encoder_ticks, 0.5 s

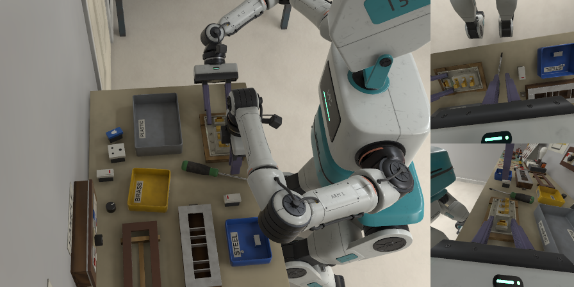R joints 74 64 -86 105 -41 56 -79, 408 -112 29, -9 85 -51, 99 11 0, 50. L joints 109 30 -94 112 -73 89 -93, 377 87 81, 0 1 -100, -10 99 1, 18. Torso joints 206. Base. Camera 510 872 1243, -6 -59 -80, -100 2 5
2886,2781,1071,3242,1579,2685,1152,50,3286,2388,979,3321,1221,3066,993,18,206,0,0,2048

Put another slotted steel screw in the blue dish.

2886,2778,1064,3241,1564,2684,1156,50,3275,2153,984,3132,1224,3047,1037,18,205,0,0,2048
